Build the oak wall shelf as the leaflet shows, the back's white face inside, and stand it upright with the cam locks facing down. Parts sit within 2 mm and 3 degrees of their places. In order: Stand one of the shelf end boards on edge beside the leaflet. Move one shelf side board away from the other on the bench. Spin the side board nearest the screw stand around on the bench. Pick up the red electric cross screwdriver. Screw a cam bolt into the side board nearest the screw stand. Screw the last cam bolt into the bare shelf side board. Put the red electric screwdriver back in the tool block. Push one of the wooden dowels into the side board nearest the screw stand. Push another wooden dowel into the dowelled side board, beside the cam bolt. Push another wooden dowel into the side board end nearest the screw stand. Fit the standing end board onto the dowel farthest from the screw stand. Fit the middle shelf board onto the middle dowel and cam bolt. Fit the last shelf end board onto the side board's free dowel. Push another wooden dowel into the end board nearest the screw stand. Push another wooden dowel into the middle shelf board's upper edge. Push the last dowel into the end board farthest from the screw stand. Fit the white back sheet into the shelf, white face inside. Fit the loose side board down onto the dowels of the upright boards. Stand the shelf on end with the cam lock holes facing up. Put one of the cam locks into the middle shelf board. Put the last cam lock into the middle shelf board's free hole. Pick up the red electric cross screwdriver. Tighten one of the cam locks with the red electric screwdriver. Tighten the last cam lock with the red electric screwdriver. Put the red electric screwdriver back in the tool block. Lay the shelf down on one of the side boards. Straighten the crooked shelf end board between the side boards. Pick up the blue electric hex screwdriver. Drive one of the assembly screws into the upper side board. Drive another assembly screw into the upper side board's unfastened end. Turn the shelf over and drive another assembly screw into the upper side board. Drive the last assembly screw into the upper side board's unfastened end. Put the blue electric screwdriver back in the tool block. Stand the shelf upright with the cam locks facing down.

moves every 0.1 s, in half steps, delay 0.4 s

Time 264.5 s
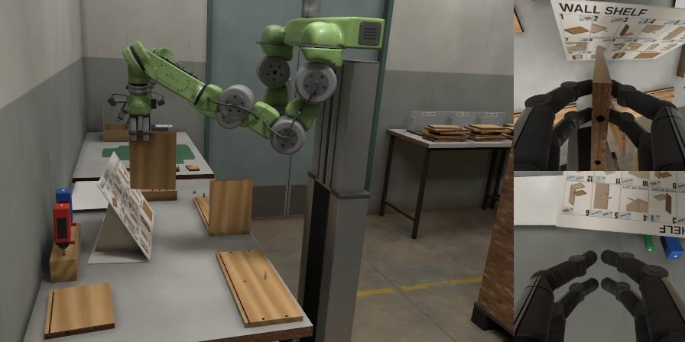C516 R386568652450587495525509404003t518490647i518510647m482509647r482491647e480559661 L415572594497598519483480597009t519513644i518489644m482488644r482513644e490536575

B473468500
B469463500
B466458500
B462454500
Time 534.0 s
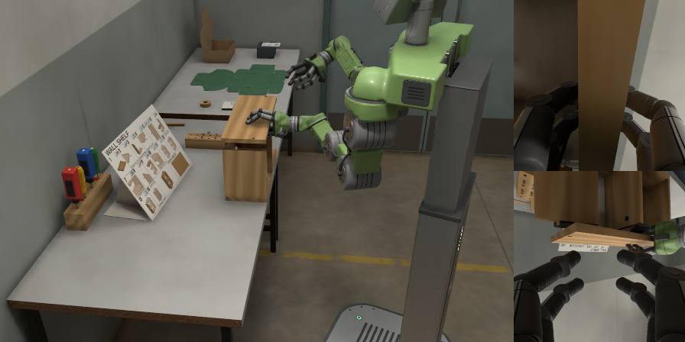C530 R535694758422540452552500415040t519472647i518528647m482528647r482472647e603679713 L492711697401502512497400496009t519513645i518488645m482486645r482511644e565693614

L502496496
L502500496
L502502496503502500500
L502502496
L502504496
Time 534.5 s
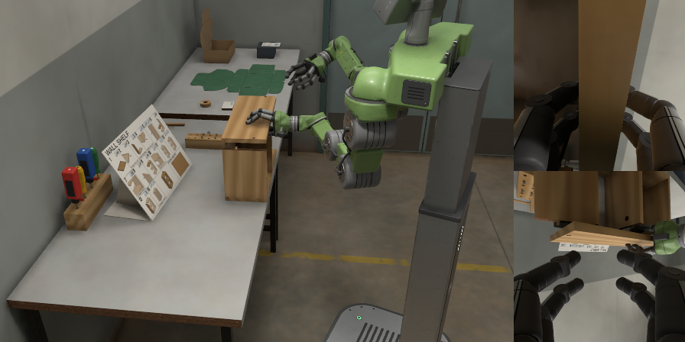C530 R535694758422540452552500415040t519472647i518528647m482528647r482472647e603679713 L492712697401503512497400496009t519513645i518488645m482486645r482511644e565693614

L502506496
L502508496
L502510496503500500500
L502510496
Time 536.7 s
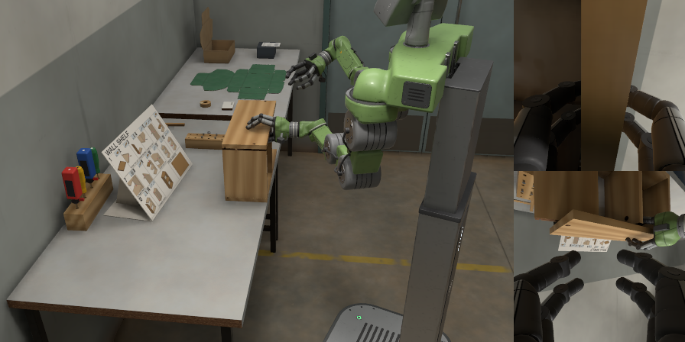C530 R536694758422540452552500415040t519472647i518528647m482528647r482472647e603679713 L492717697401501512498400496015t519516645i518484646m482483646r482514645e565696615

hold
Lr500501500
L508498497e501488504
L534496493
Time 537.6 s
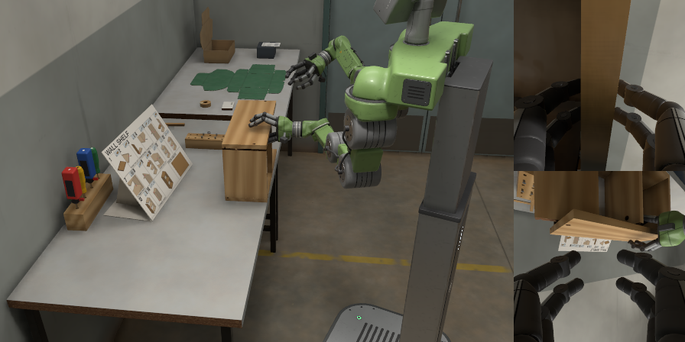C530 R535694758422540452552500415040t519472647i518528647m482528647r482472647e603678713 L496717696401501512498400495029t519522646i518477646m482477647r482522646e566695614

L528494487497498482500t500496500i500505500m500505500r500496500
L505492486494498472500t500496500m500505500
L497488485494500468500t500496500i500505500m500505500r500496500
L498488484493502463500t500496500i500504500m500504500r500496500
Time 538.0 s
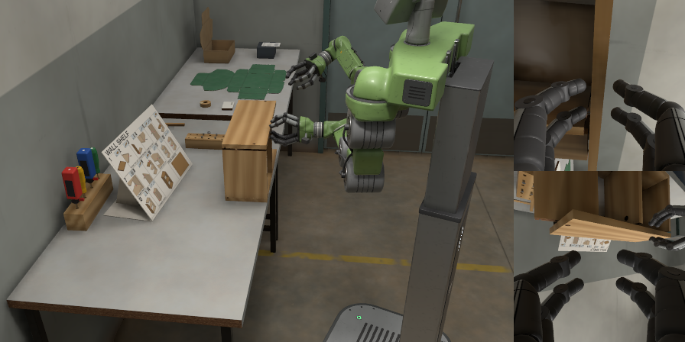C530 R536694758422540452552500415040t519472647i518528647m482528647r482472647e603678713 L515716694401503513497400495029t519522646i518477647m482477647r482522646e574697610

L498486484493500463500t500497499i500505498m500506498r500495499
L499486486493500463500t500486494i500521491m500521491r500480492
L499486486492500461500t500499500i500502500m500503500r500498500
L499486486493498460500t500492498i500511496m500511496r500489496
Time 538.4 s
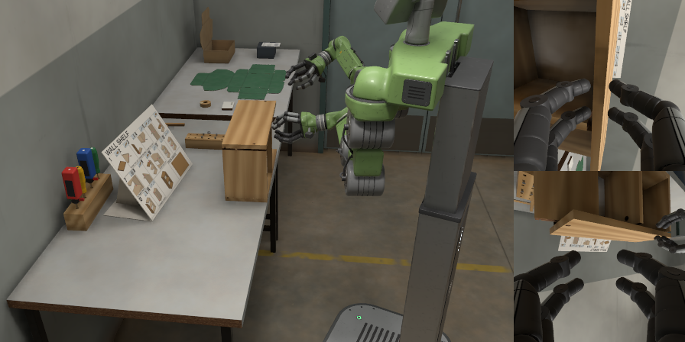C530 R535694758422540452552500415040t519472647i518528647m482528647r482472647e603678713 L517716691404523513476403500018t519517646i518483647m482483647r482518646e575695607

L498484487492498461500t500506503i500491504m500491503r500507503
L498484487493500463500i500492503
L499486486493500463500r500507503
L498486484492498461500
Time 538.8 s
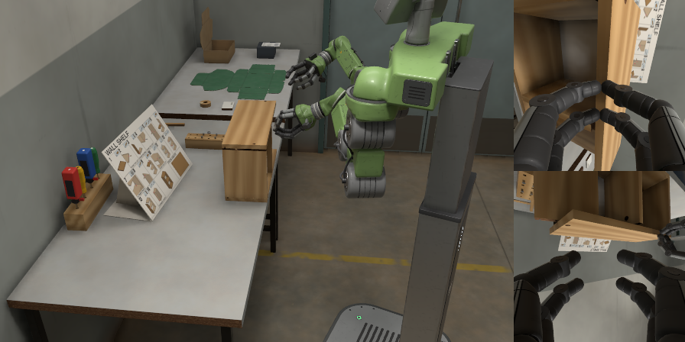C530 R536694758422540452552500415040t519472647i518528647m482528647r482472647e603678713 L517714689414550511450413505001t519510644i518493643m482493644r482509644e573689604

L495486484493498460500
L493486483496498461500
L490486480495500462500
L489486478495500462500
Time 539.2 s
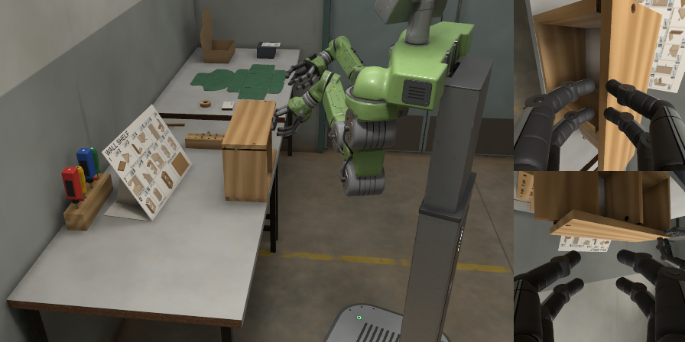C530 R536694758422540452552500415040t519472647i518528647m482528647r482472647e603678713 L517712686431572507428431509012t519514646i518486646m482486646r482514646e569682606

L489488478497500465500
L490490480498500467500
L489492481498500470500
L486492481498500470500
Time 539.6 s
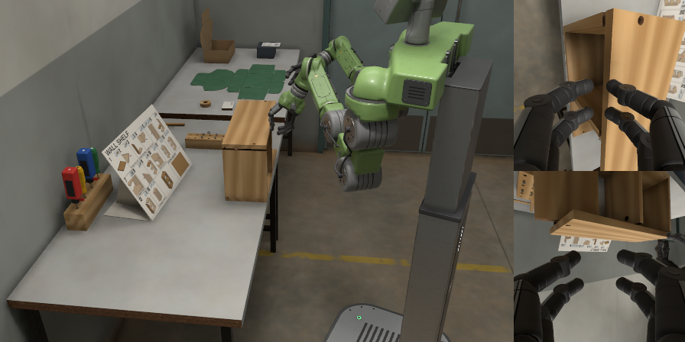C530 R536694758422540452552500415040t519472647i518528647m482528647r482472647e603679713 L516709683454589503412454511013t519515646i518485646m482485646r482515647e563673607

L489492481497500472500
L489492481500500476500
L489494481500500476500
L489494481498500477500
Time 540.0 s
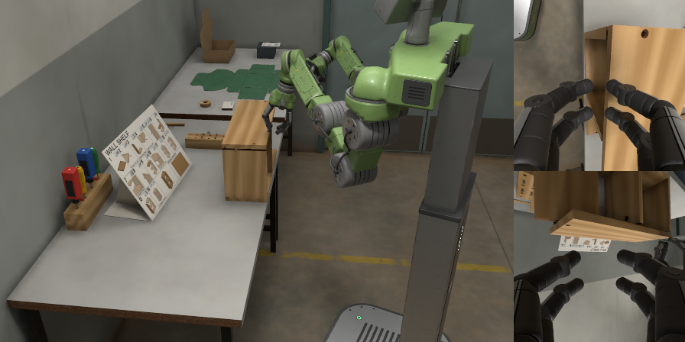C530 R536694758422540452552500415040t519472647i518528647m482528647r482472647e603678713 L514708679477597502403477511013t519515646i518485646m482485646r482515647e556668608

L493494488499500486500
hold
hold
hold
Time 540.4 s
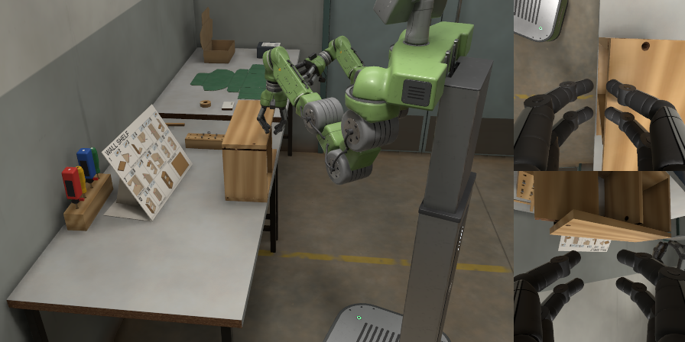C530 R536694758422540452552500415040t519472647i518528647m482528647r482472647e603678713 L512707675496600501401496512013t519515646i518485646m482485646r482515647e549665608

hold
L500500497
L499502498
hold
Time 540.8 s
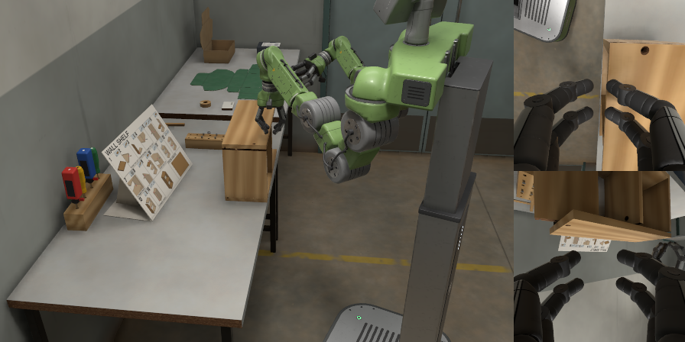C530 R536694758422540452552500415040t519472647i518528647m482528647r482472647e603678713 L511706675500600501401500511013t519515646i518485646m482485646r482515647e547665609

hold
L502498496
hold
B501500500
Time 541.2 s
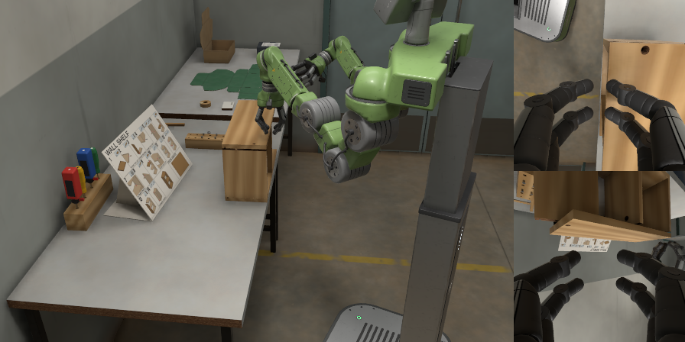C530 R536694758422540452552500415040t519472647i518528647m482528647r482472647e603678713 L511707675500600500401500511013t519515646i518485646m482485646r482515647e547665609

B507505500
B518515500
B530526499
B538533499
B540535500
B537532501
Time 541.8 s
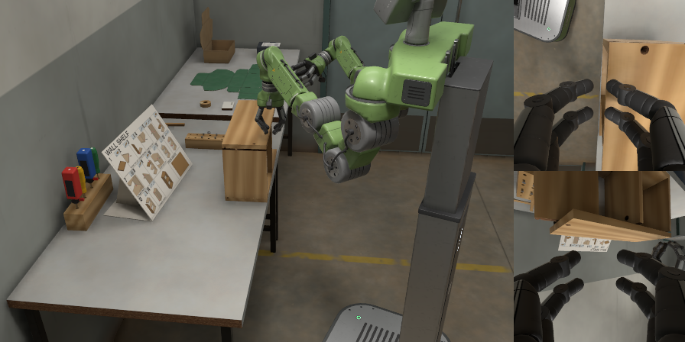C530 R535693758422540452552500415040t519472647i518528647m482528647r482472647e602678713 L511707675499600500401499511013t519515646i518485646m482485646r482515647e545665609

B529524500
B517514500
hold
hold
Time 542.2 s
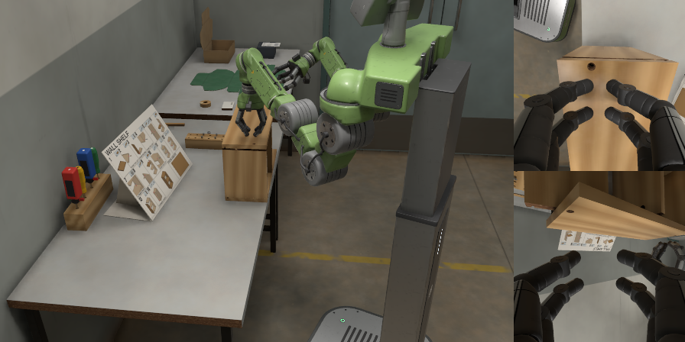C530 R515694753422540453552500414040t519472647i518528647m482528647r482472647e583679708 L490707670500600501401500512013t519515646i518485646m482485646r482515647e526665604

L509498499498500501500
hold
hold
hold
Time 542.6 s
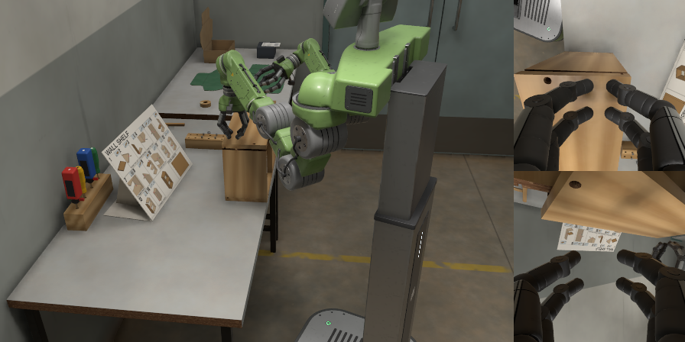C530 R504694751422540452552500415040t519472647i518528647m482528647r482472647e573678706 L479707668500600501401500512013t519515646i518485646m482485646r482515647e516665602

hold
hold
hold
hold
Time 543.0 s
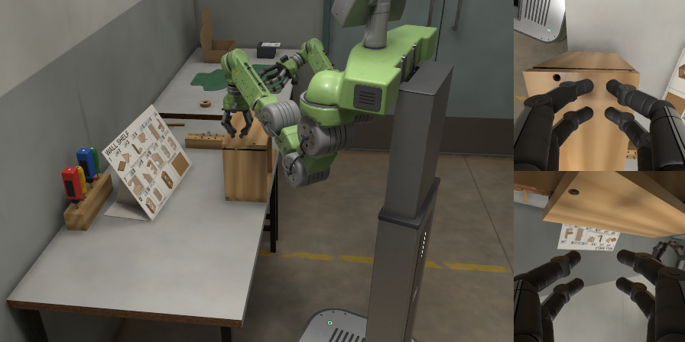C530 R506694751422540452552500414040t519472647i518528647m482528647r482472647e573678706 L481707668499600500401500512013t519515646i518485646m482485646r482515647e516665602

R496498498503506490500t500505500i500495500m500495500r500506500
R487500499505510479500t500511500i500489500m500490500r500511500
R484502499506514471500t500512500i500488500m500488500r500512500
R487502499508516470500t500510497i500486496m500486496r500515495
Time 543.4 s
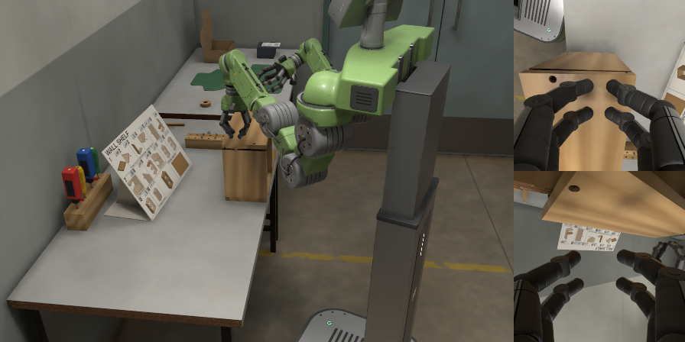C530 R505694751422540452552500414040t519472647i518528647m482528647r482472647e573678706 L481707668500600500401500512013t519515646i518485646m482485646r482515647e516665602

R490502500506516471500t500501500i500498500m500499500r500502500
R490504500506514474500t500503499i500495499m500495499r500505499
R487506499506514471500t500516493i500478490m500479490r500521490
R486508501508514470500t500500501i500501501m500501501r500498501
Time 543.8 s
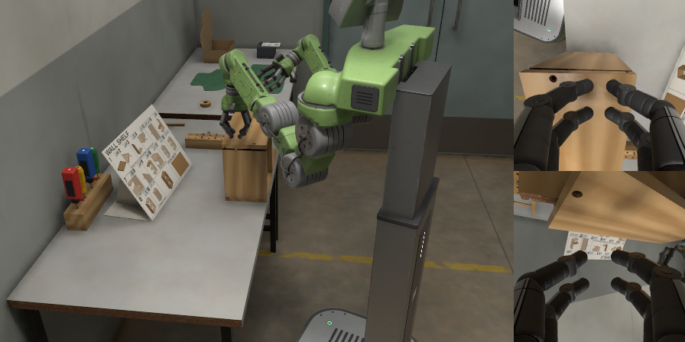C530 R503695752425551459546496411022t519482647i518519647m482520647r482481647e571678704 L480707668500600500401500512013t519515646i518485646m482485646r482515647e516665602

R486506501507514473500m500507503r500492503
R487506499506514474500m500508504
R489506498506514471500
R487508499508514470500
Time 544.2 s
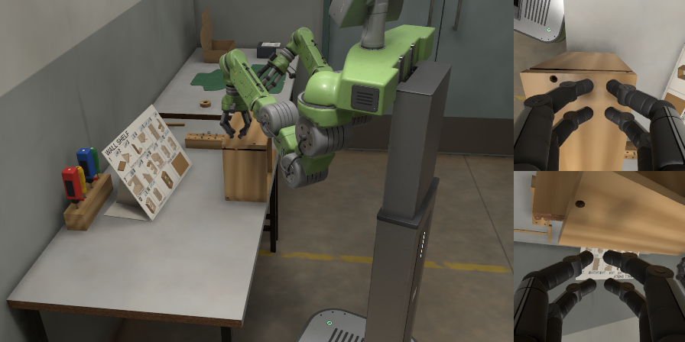C530 R501697753433568469534491406002t519490644i518508644m482508643r482493643e567677702 L481707668500600500401500512013t519515646i518485646m482485646r482515647e516665602

R487506499507514473500
R487506499506514474500
R487506499507514473500
R486508501508514470500
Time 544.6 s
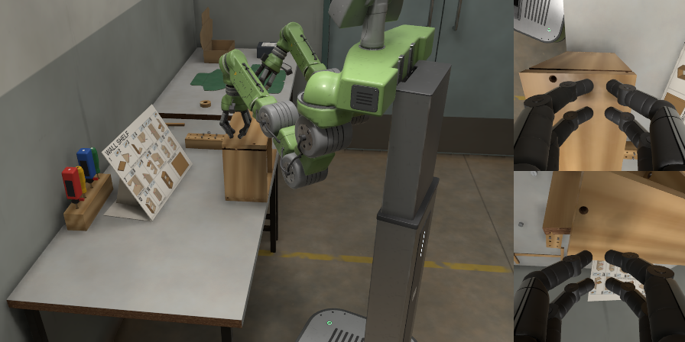C530 R498699754447582479522490403013t519485647i518514646m482515647r482486646e562674701 L480707668500600500401500512013t519515646i518485646m482485646r482515647e516665602

R487508499508514470500
R487508499507514473500
R487510499507516473500
R488512501508516470500
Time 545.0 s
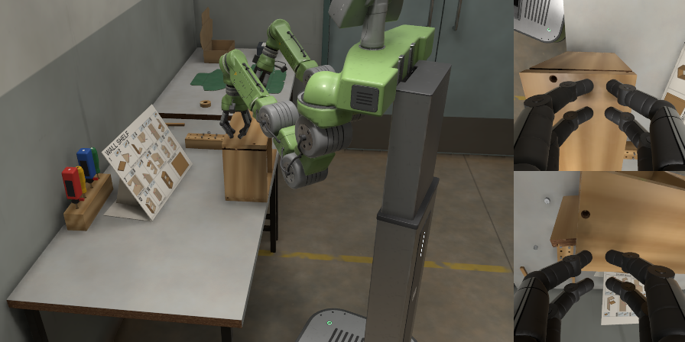C530 R496701755463592488510491401014t519485647i518515647m482515647r482485646e555671700 L480707668500600500401500512013t519515646i518485646m482485646r482515647e516665602

R488512501508514470500
R490512500507512475500
R496506498505508486500
hold
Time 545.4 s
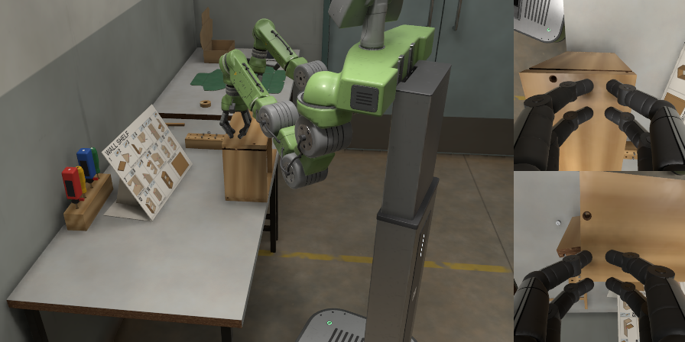C530 R493704756483598495497495400014t519485647i518515647m482515647r482485646e547666699 L480707668500600500401500512013t519515646i518485646m482485646r482515647e516665602

R502496496
hold
hold
hold
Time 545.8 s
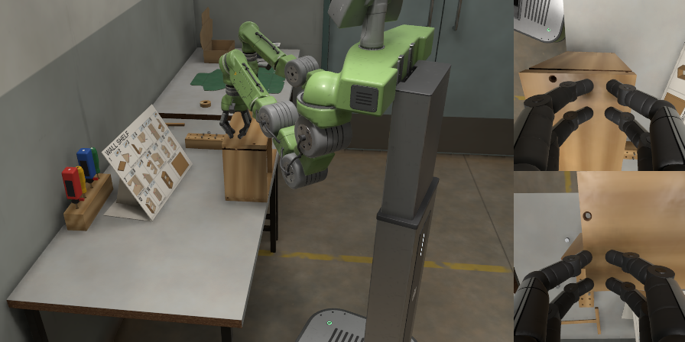C530 R491707757500600500488500401014t519485647i518515647m482515647r482485646e540662699 L480707668500600500401500512013t519515646i518485646m482485646r482515647e516665602

hold
R499498496
R498498494
hold
